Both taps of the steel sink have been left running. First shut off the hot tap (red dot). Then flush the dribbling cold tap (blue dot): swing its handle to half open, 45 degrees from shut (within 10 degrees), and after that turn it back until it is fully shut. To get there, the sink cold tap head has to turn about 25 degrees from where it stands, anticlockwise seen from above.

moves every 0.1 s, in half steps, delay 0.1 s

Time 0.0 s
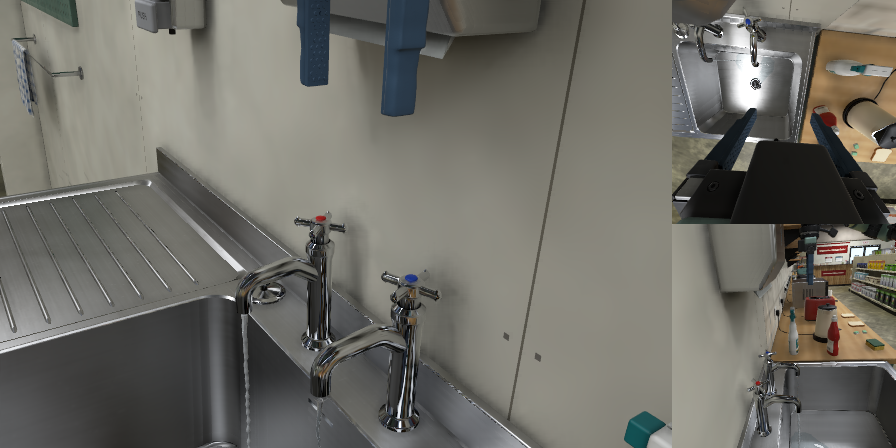C524 R502521343500600500555500416080e464473280

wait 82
R499502503
R494512520504500495500
R487526543507502489500
R479538565508502483500
R475548581512502481500
R475550588513502480500
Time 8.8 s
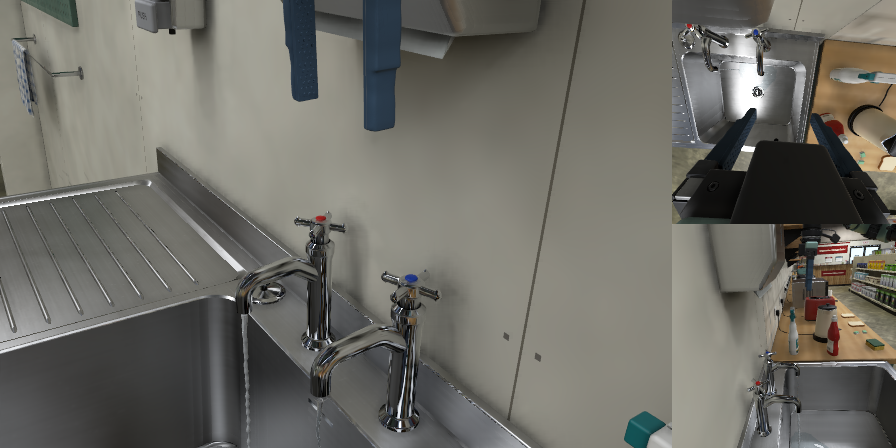C524 R499528354510599505554499416080e466475282

R475550588514502477500
R475550586514502477500
R477550585513502480500
R478552586513502480500
R479552588515502479500
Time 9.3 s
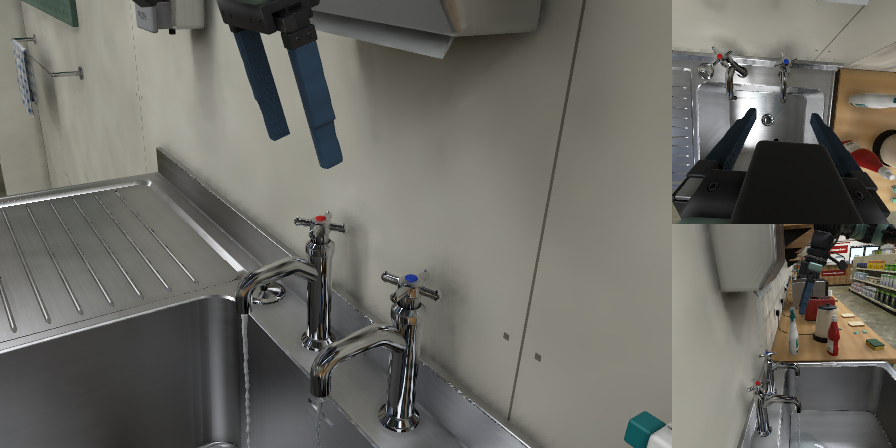C524 R492542378530594516552499414080e471479294

R481552587514502477500
R481552584512502478500
R484554585512504478500
R490556586515504479500
R493558584515502479500
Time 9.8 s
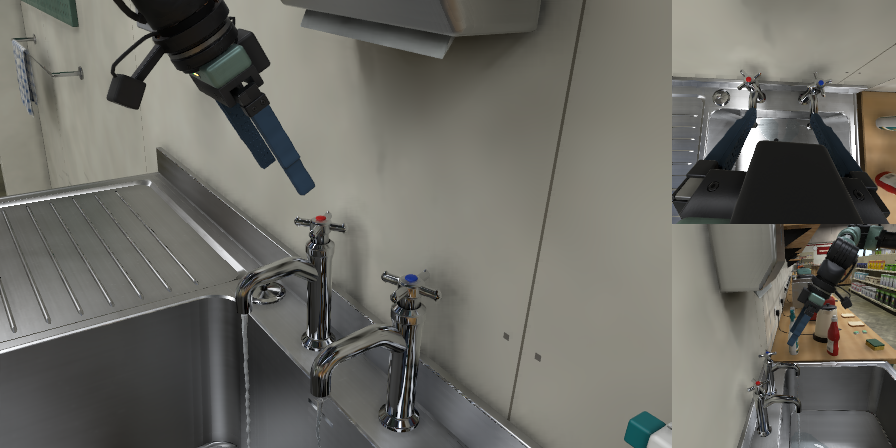C524 R487557402549583526549499413080e473486316

R498556581512502478500
R506554571511502479500e487558571
R515550559510502482500
R520540540509502485500
R521526522505502490500
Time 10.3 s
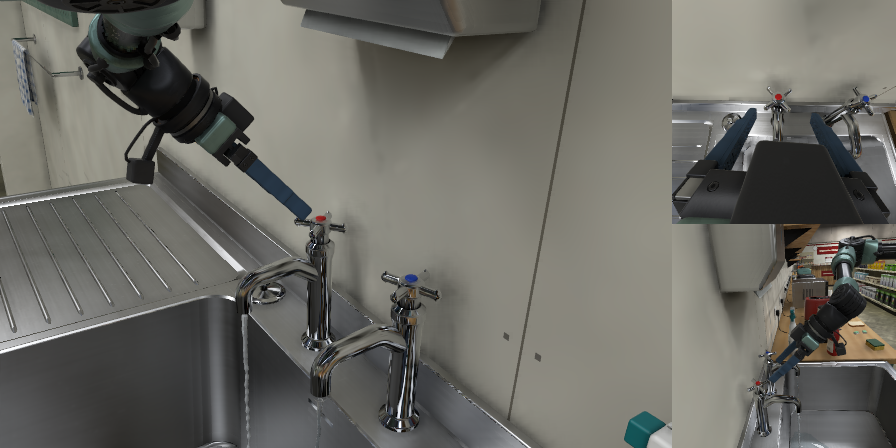C524 R489572423564569534548500412080e470500334

R515512509
R506504501502500499500
hold
hold
hold
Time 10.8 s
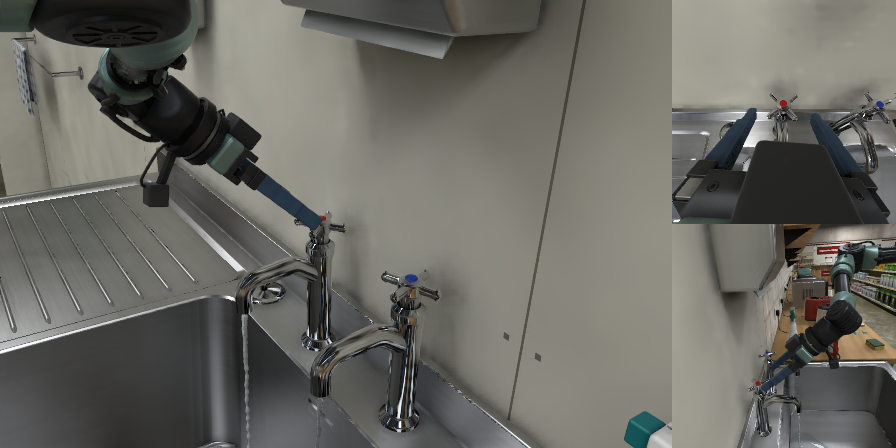C524 R490574424565567535547500412080e469502335

hold
hold
hold
hold
hold
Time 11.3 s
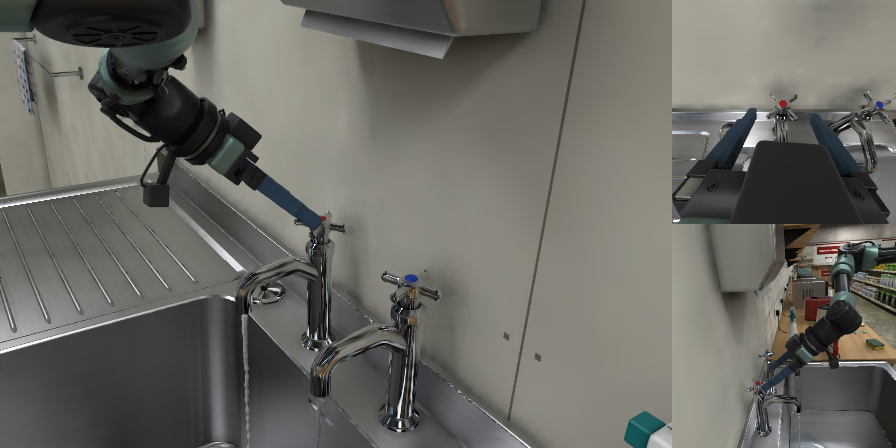C524 R490574424565567535547500412080e469502335

R501502502500500500483
R510510508
R518522515500498500500
R527528516
R528530515
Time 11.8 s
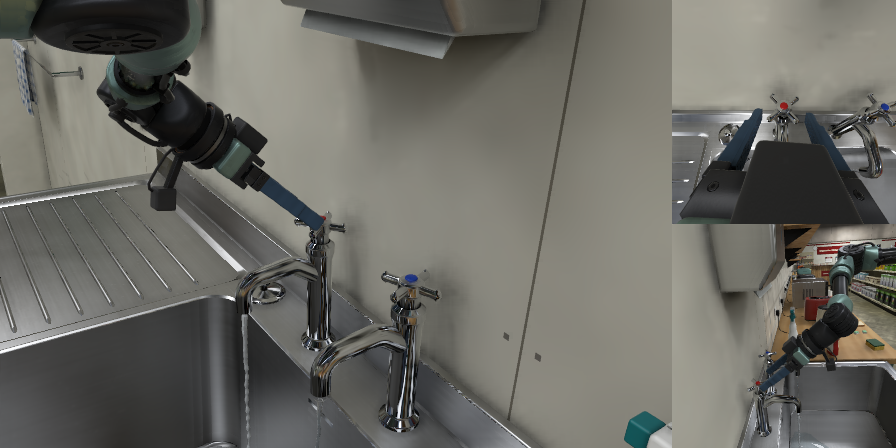C524 R493577426565567535548500412063e468504337

R526528515
R525524513
R518518510
R511512507
hold
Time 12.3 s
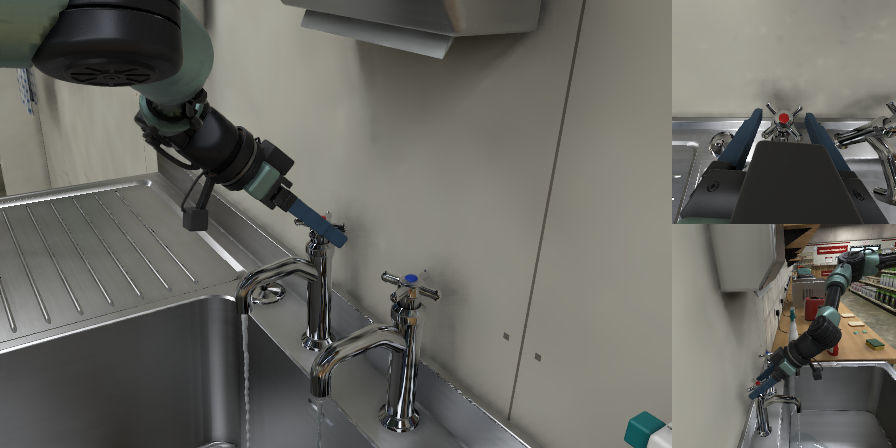C524 R500584429565567536548500412063e467508339

hold
R500500500500500500460
R500500500500500500460
R500500500500500500460
R500500500500500500460
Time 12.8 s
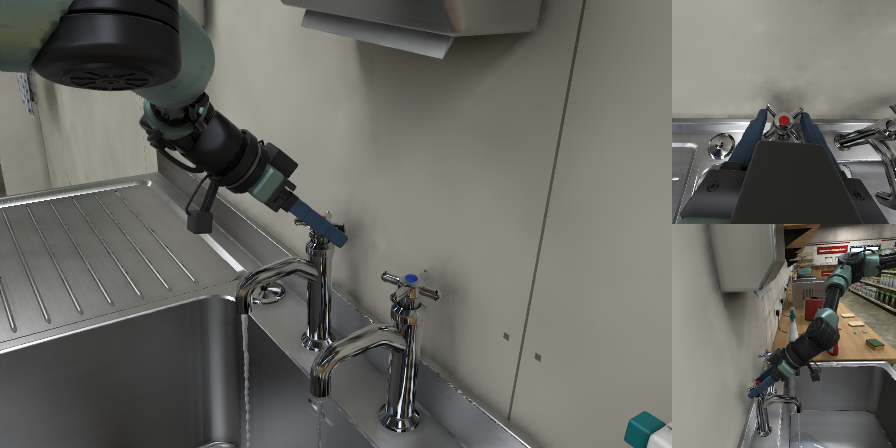C524 R500584430565567535548500412044e467508339

R500500500502500499460
R500498500501500497460
hold
hold
hold
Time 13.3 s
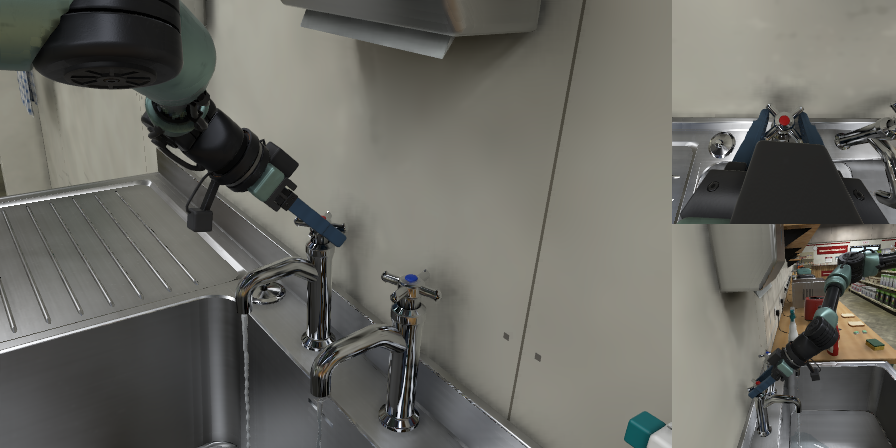C524 R500584429564568535548500412043e467508339

hold
hold
hold
hold
hold
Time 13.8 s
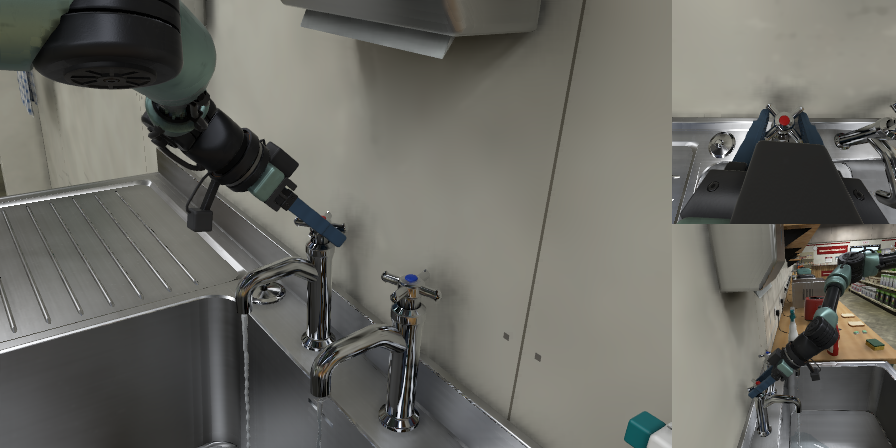C524 R500584429564568535548500412043e467508339

hold
hold
hold
hold
hold
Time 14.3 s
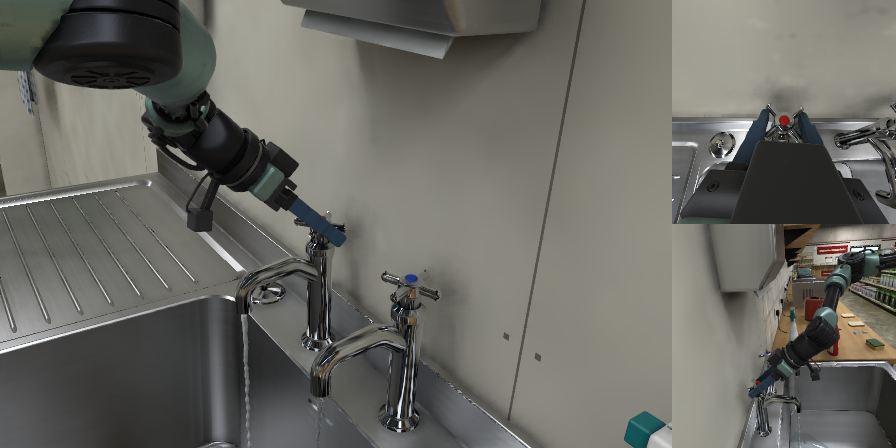C524 R500584429564568535548500412043e467508339

hold
hold
hold
hold
hold
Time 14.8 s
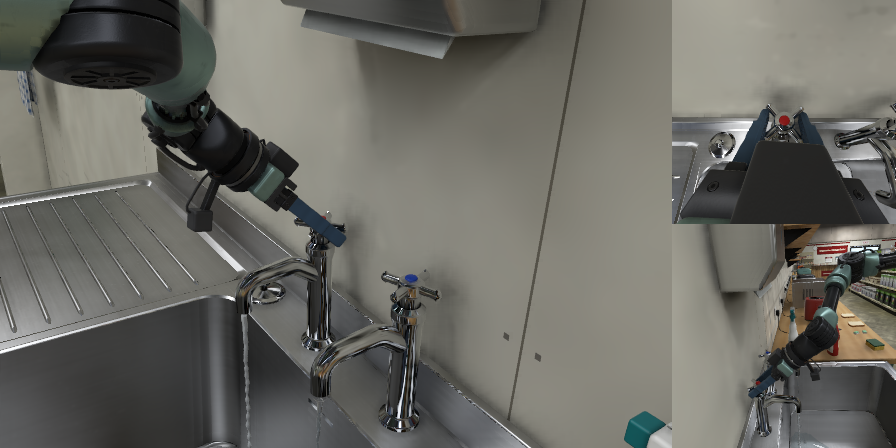C524 R500584429564568535548500412043e467508339

hold
hold
hold
hold
hold
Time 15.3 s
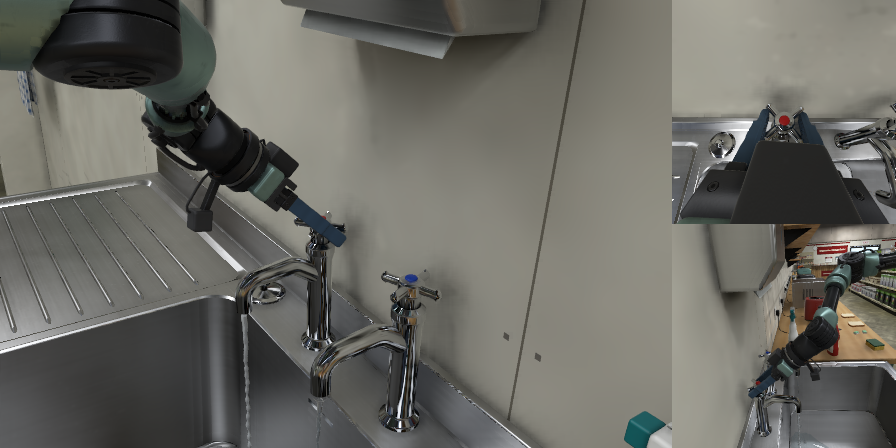C524 R500584429564568535548500412043e467508339

hold
hold
hold
hold
hold
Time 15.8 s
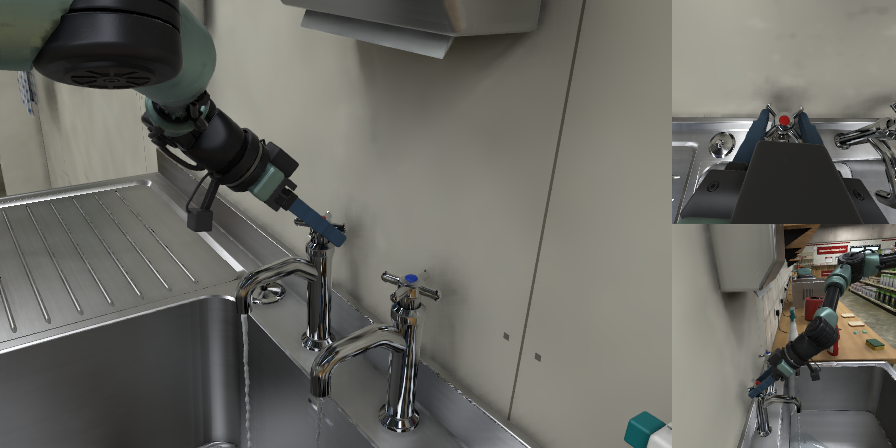C524 R500584429564568535548500412043e467508339

hold
hold
hold
hold
hold
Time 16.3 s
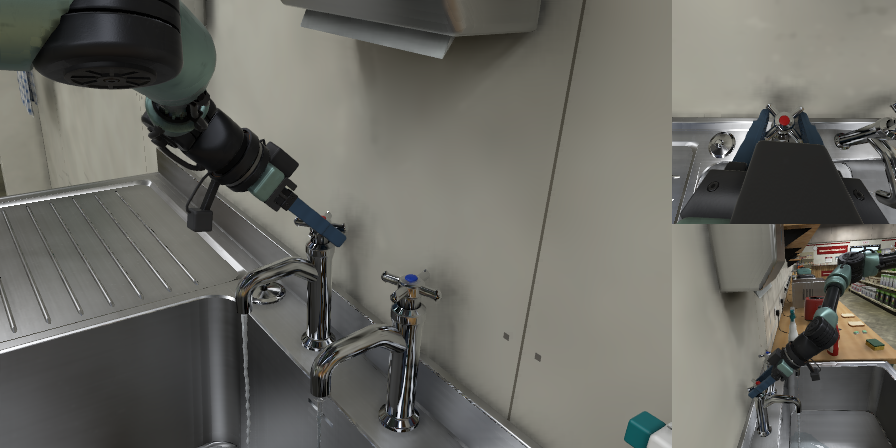C524 R500584429564568535548500412043e467508339

hold
hold
hold
hold
hold
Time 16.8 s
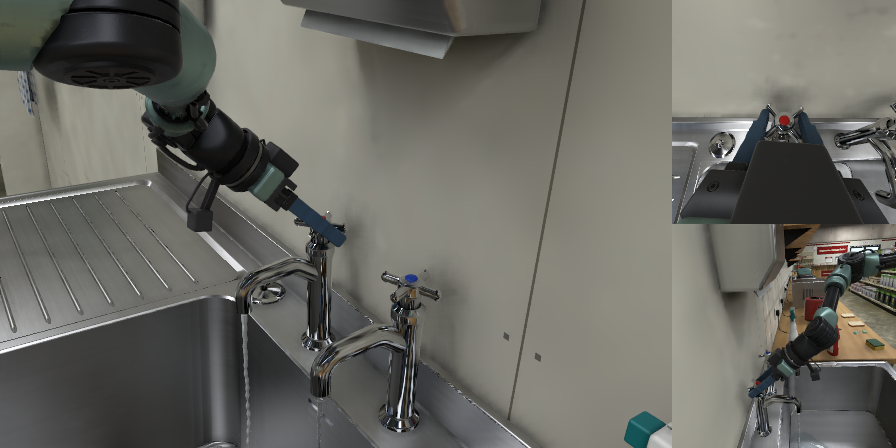C524 R500584429564568535548500412043e467508339

hold
hold
hold
hold
hold
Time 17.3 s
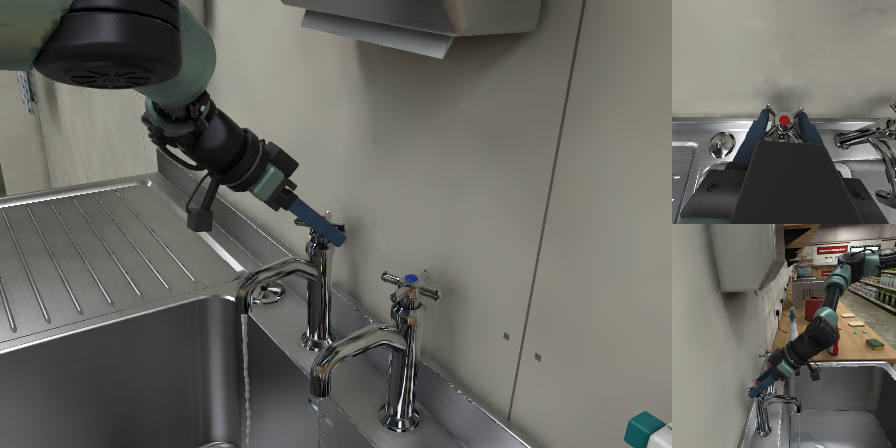C524 R500584429564568535548500412043e467508339

hold
hold
hold
R500498500502502496500
R502498499502508496500
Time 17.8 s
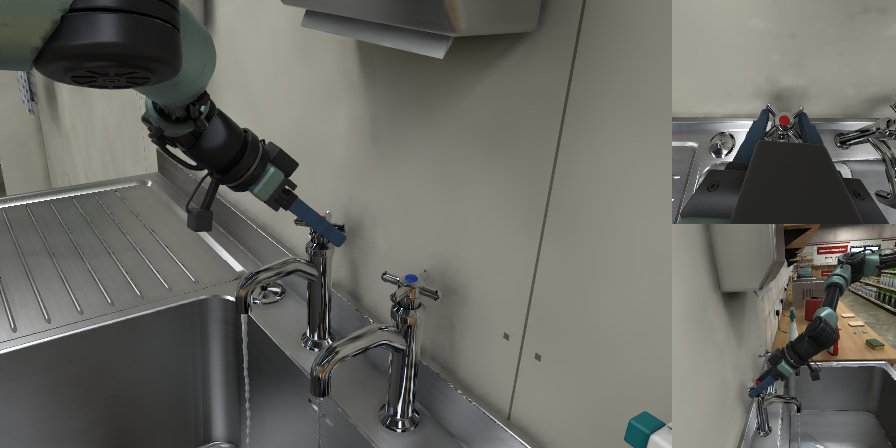C524 R500584429564568535548500412043e467508339

R501498497502518496500
R502498496501528497500
R502498496501532497500
R502498496501534494500
R502498496501534494500
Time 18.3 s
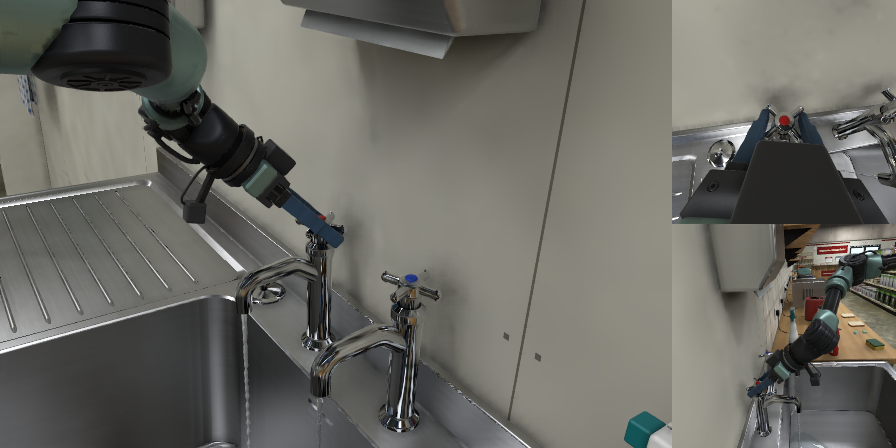C524 R500584429570569521529500404043e462511347

R502498496501534494500
R502498496500534496500
R501498497500534496500
R501498497499532494500
R501500497499530494500
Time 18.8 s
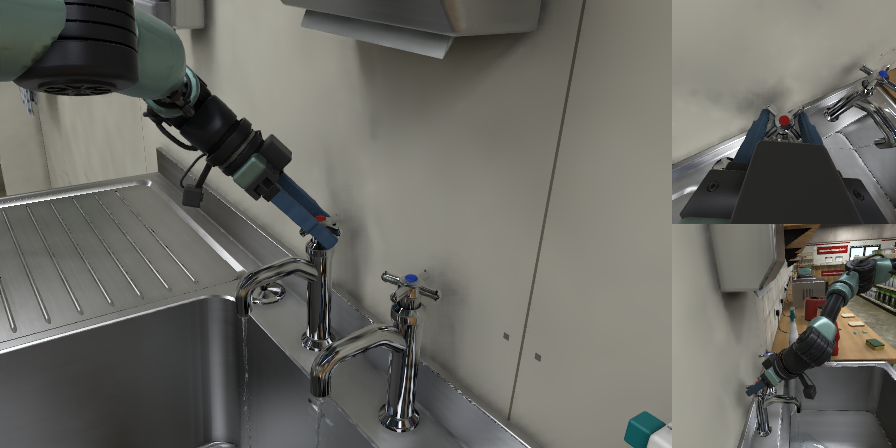C524 R500584427572569496495500400043e452514359

R501500497499528494500
R502500499499524494500
R500500500499518494500
R500500500499510494500
hold
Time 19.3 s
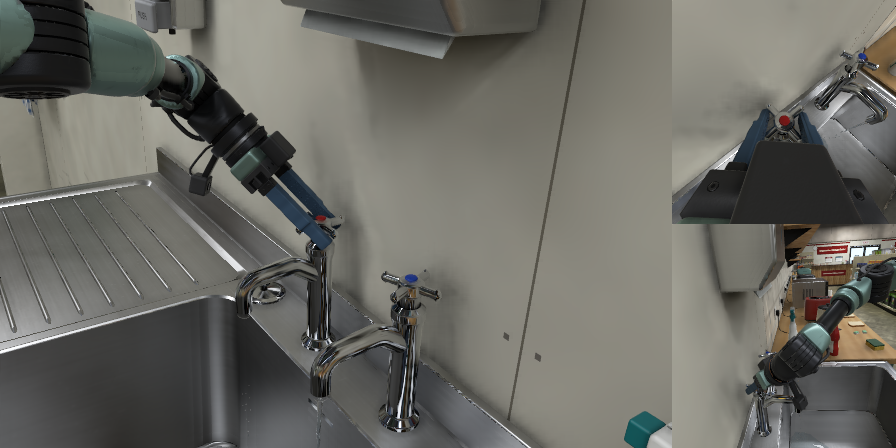C524 R500584427571569485479500402042e442517366

hold
hold
R500500500499508494521
hold
hold
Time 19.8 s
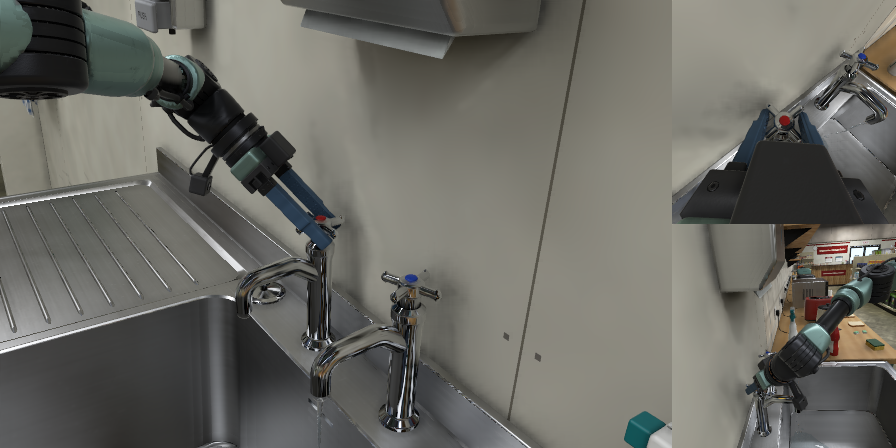C524 R501584427571568484478500402057e440518368

hold
R494492499
R480478503
R465462505
R457448496501496502500
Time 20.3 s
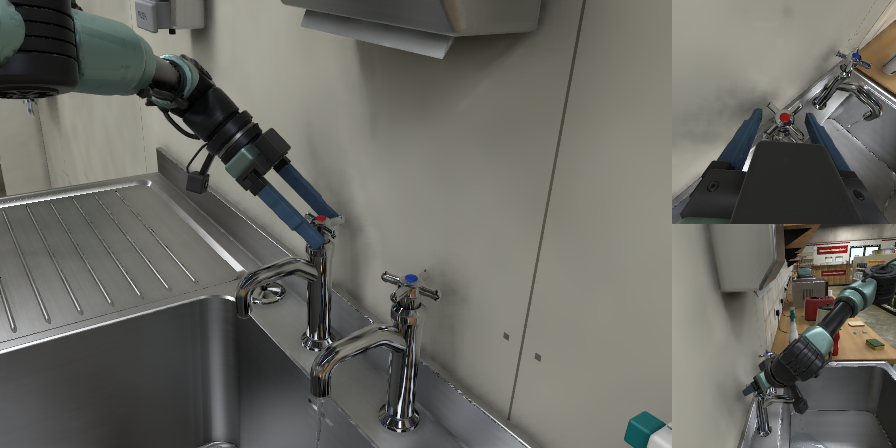C524 R496580428572567482476500403063e441515367

R463442478500492504517
R499458449500486507500
R534480425501480509500e597474398
R553496414499480510500
R558502415500478512500
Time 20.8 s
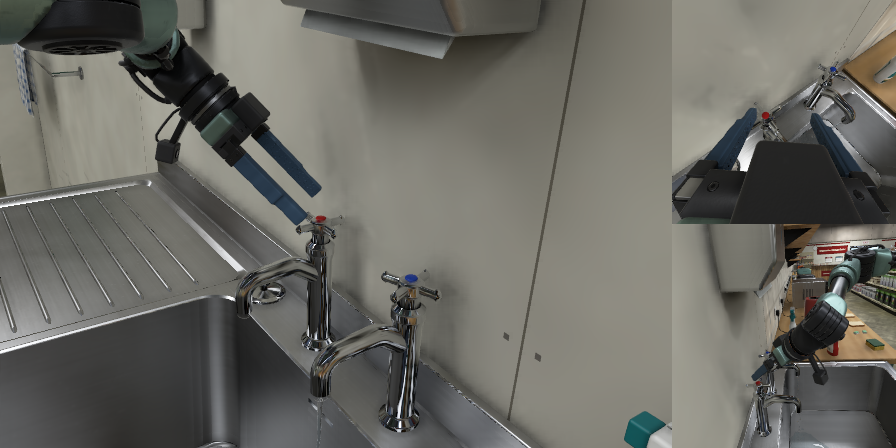C524 R496571416570571492489500401080e464505346

R560506418500478512500
R558506419499478510500
R556508428499480510500
R549512439501484509500
R539514457501488506500
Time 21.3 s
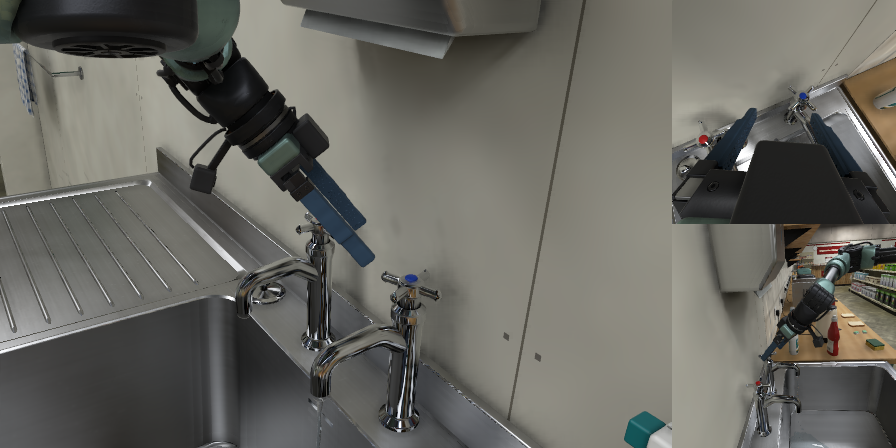C524 R512572394563577505509500400080e474501317

R526512474500492504500e504508465
R514508489499496503500
hold
hold
hold
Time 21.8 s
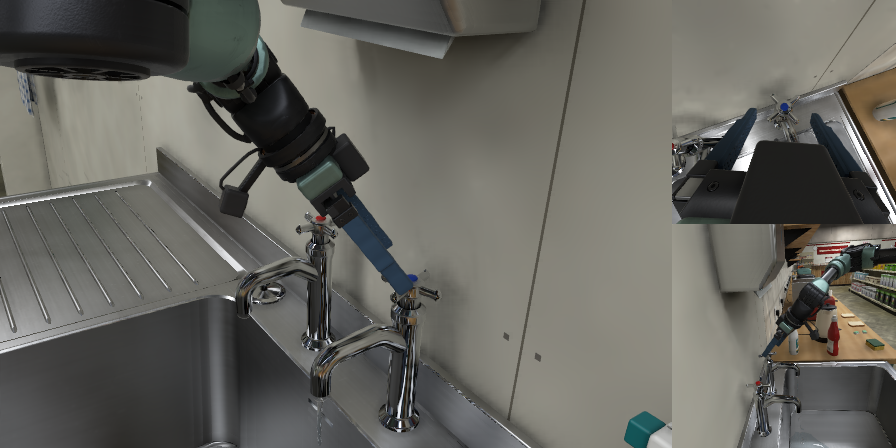C524 R517575389561579509514500401080e475502312

hold
hold
hold
R514518503499500498476
R528536504
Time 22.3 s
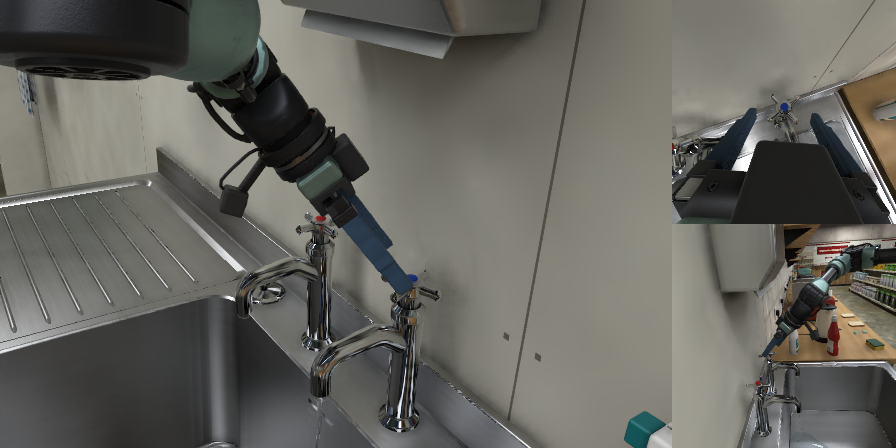C524 R518576389561579508514500401079e475503313

R531540504500498500500
R528536504
R518524503
R510516501
R506506501
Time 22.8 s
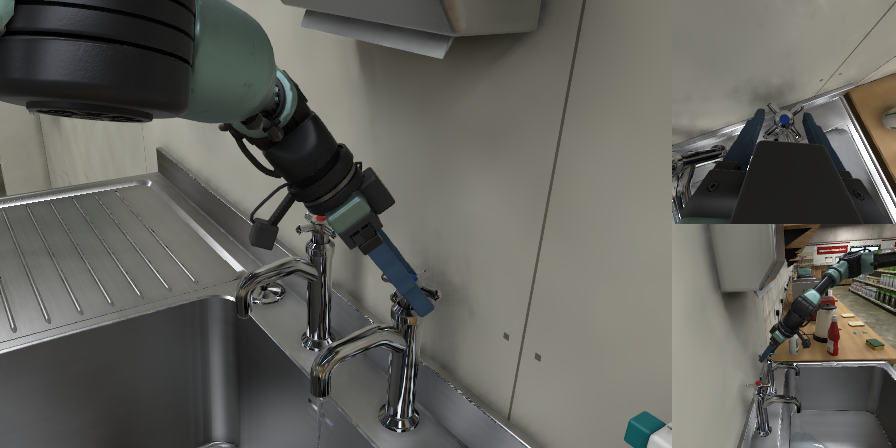C524 R524584390561579509515500401056e474508315

hold
R500500500
R500500500500500500460
R500500500500500500460
R500500500500500500460
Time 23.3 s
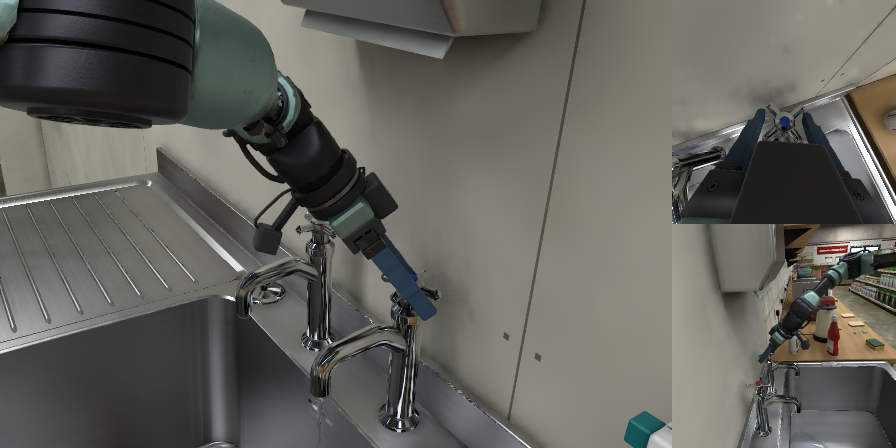C524 R524585390561579509514500401038e474508315

R500500500500500500490
R500500500502500499490
R500500500502500499490
hold
hold
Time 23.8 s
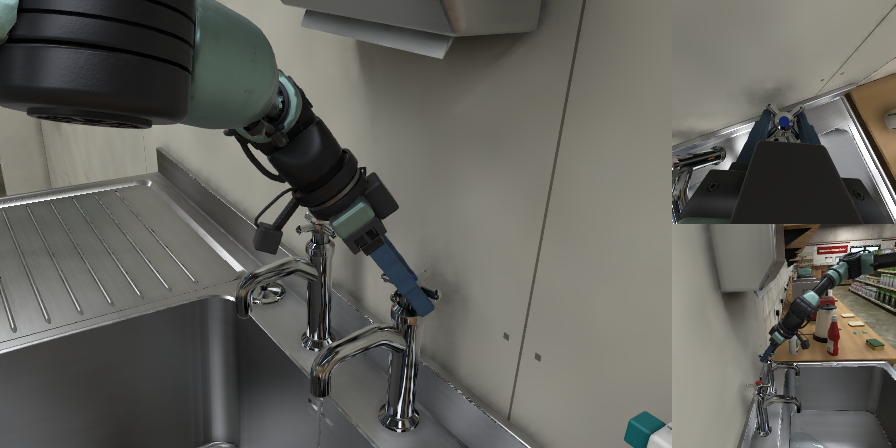C524 R524585390560579509514500401038e474508315

hold
hold
R499500503501490497500
R499500503501480497500
R500500504501470497500
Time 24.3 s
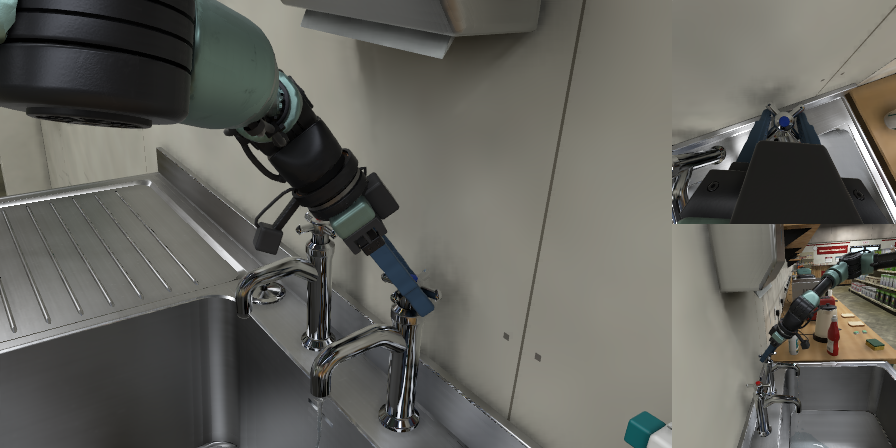C524 R524585390560579511518500402038e474507313

R499498506501466497500
R499498506502464499500
R499498506502462499500
R498498504502468496500
R499498503502476496500
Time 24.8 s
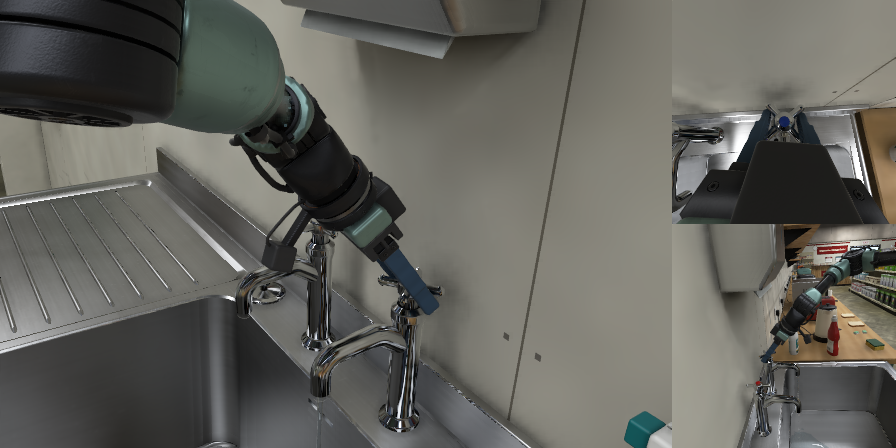C524 R524585391553580528547500412038e475504305

R499498503502486496500
hold
hold
R500498500502506496500
R502498499502518496500
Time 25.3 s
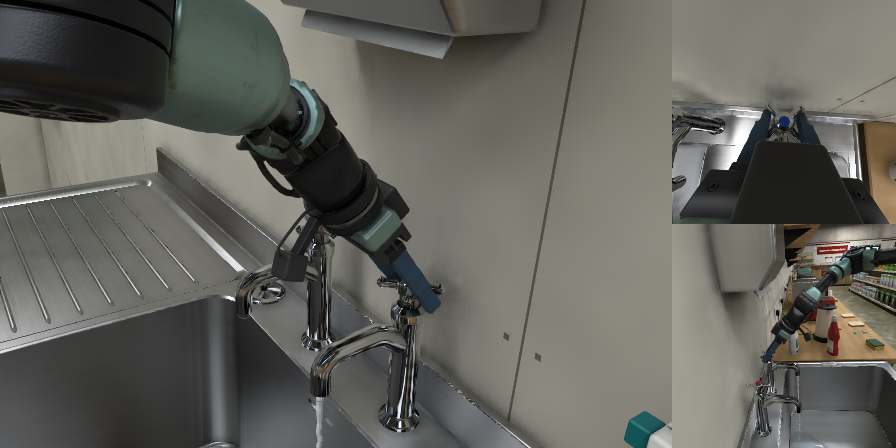C524 R524585392551580532554500416038e475504304

R502498499502530496500
R502500496501536497500
R502500496501540497500
R501500497501540497500
R501500497501540497500
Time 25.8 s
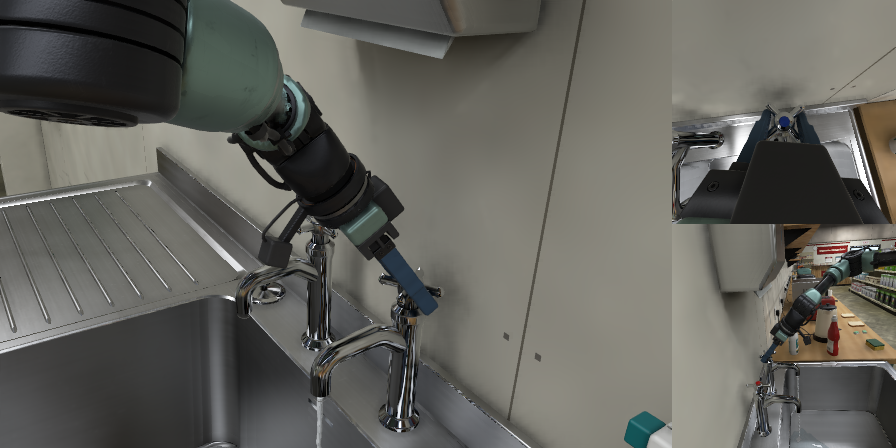C524 R524585391558580515525500403038e474506312

R501500497501540497500
R501500497501540497500
R501500497501540497500e490520544
R499500498501538497500
R499500498500534496500
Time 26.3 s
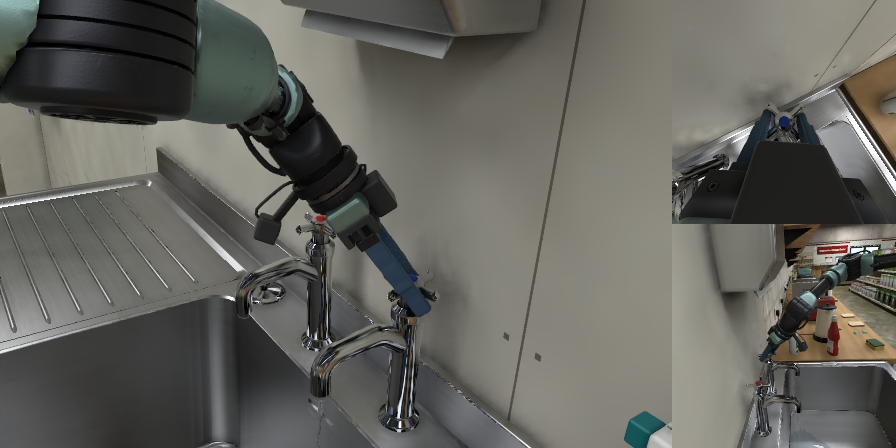C524 R524585390560580497495500400038e472510323

R499500498498528497500
R499500498498522497500
R500500500498514497500
hold
hold
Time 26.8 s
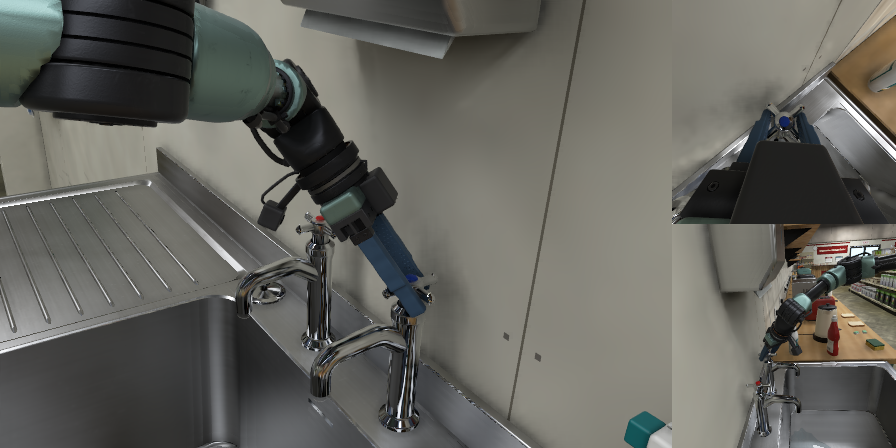C524 R524585389559580487479500402038e471511327

R501500502500500500500
hold
hold
hold
R500500500500500500500
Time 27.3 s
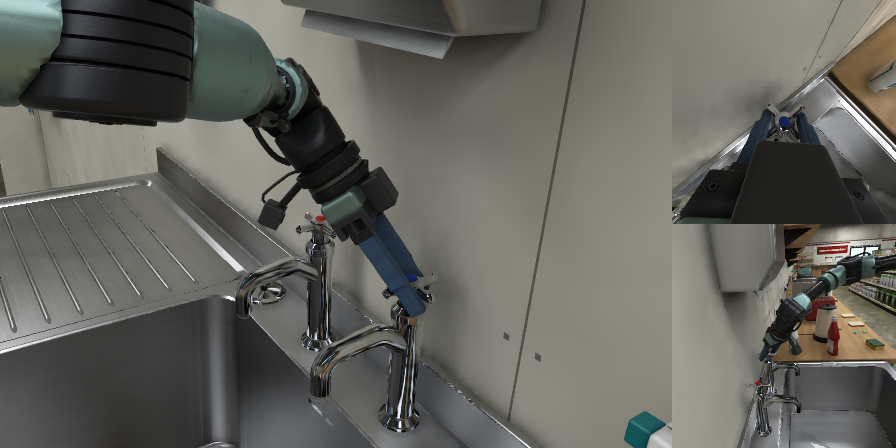C524 R524585389558580488479500402038e471511327

hold
hold
hold
R500500500499500498519
hold
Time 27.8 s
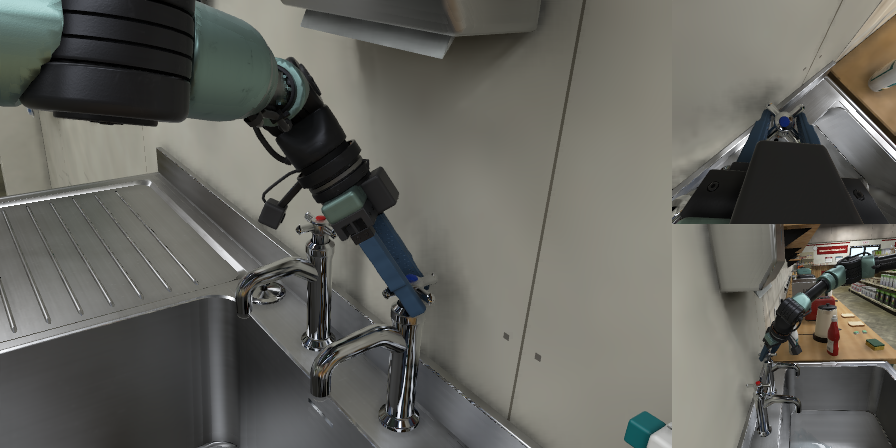C524 R524585389558581488479500402037e471511327

hold
hold
hold
R493490500501506497500
R479472504500508496500
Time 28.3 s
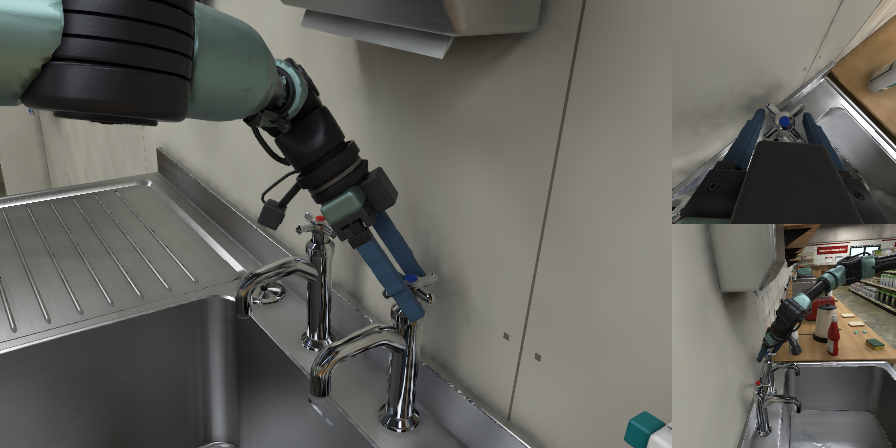C524 R524584389558580487479500402056e471511327

R458456505
R442444501499502498524
R431444491
R423454482
R425466473
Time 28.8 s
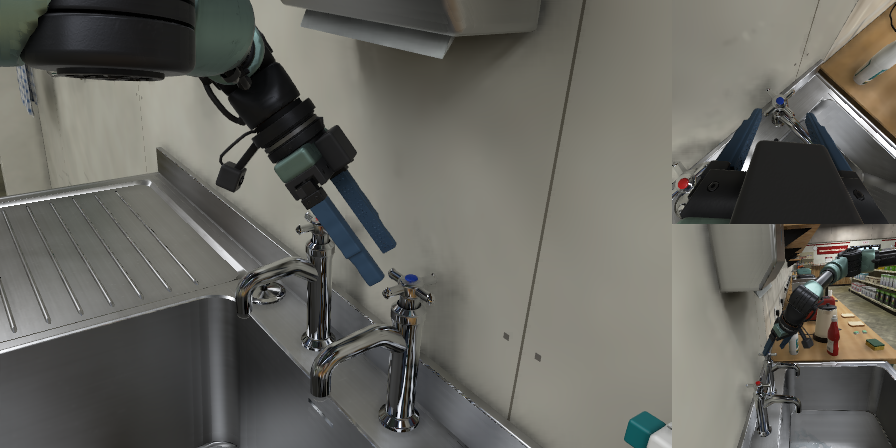C524 R510571389560578485476500403079e473503324

R432476469
R445488473e505496481
R461494479e503502486
R477498486e502502492
Re501500497
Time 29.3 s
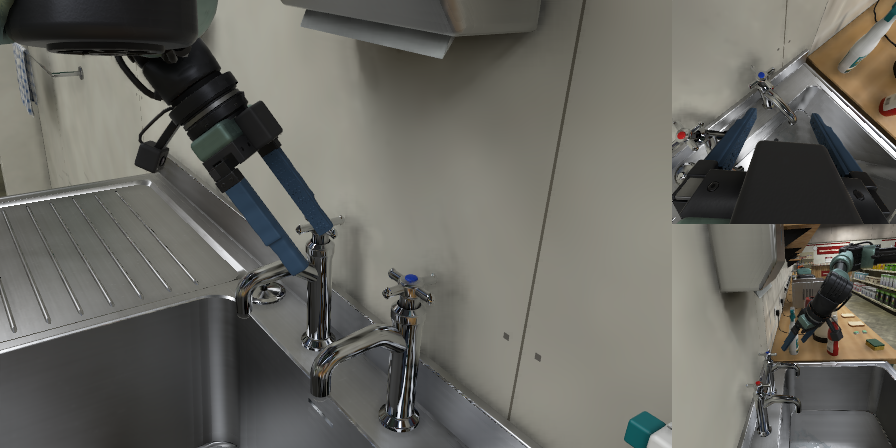C524 R494567382560579485476500403080e474501320

hold
hold
hold
hold
hold
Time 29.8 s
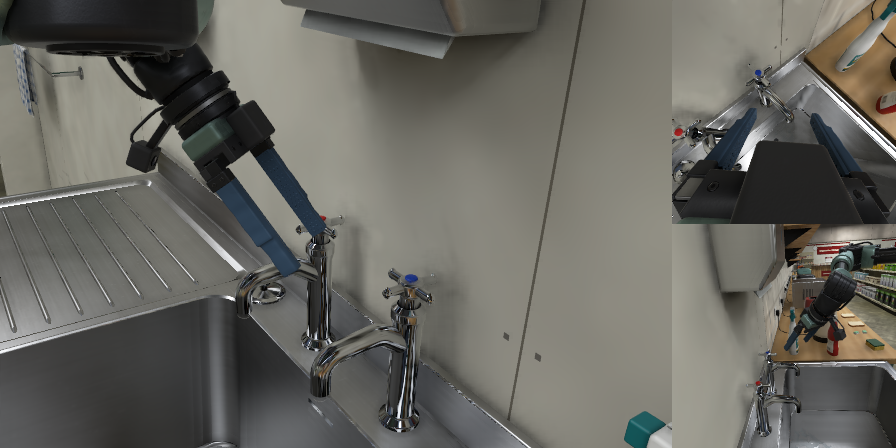C524 R494567382560579485476500403080e474501320

hold
hold
hold
hold
hold
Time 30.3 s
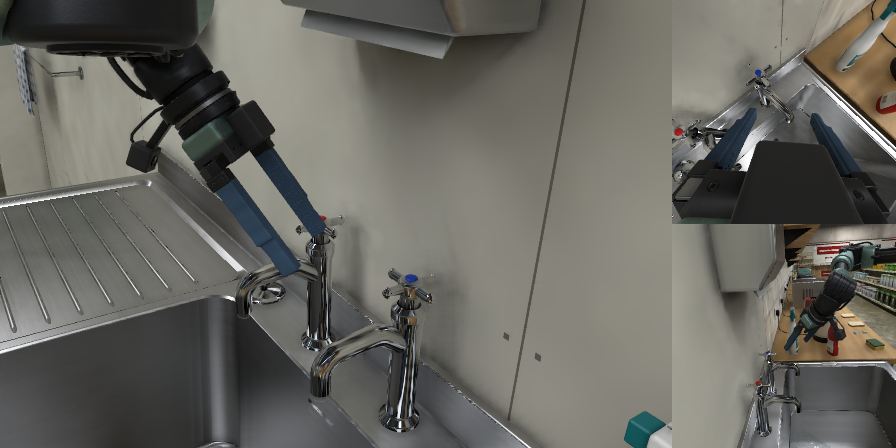C524 R494567382560579485476500403080e474501320

hold
hold
hold
hold
hold
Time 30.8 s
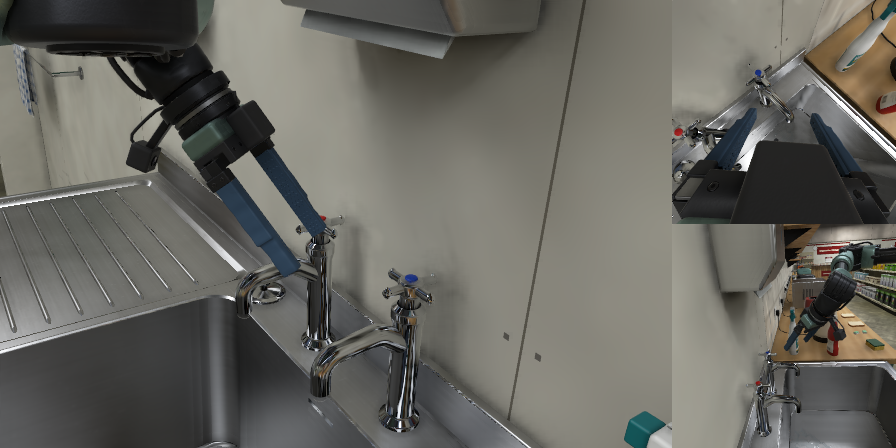C524 R494567382560579485476500403080e474501320

done
